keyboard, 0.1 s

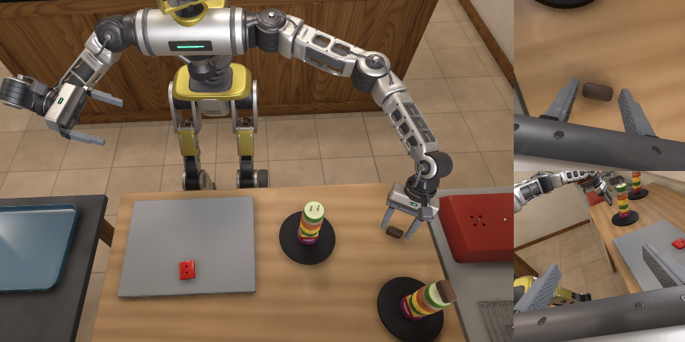R -379 608 531, 93 34 -14, -16 4 -99, 110. L 347 842 338, -19 91 -37, -89 0 46, 54. Camera 1732, -3 85 53, 100 3 0

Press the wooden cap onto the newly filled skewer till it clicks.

L> f2
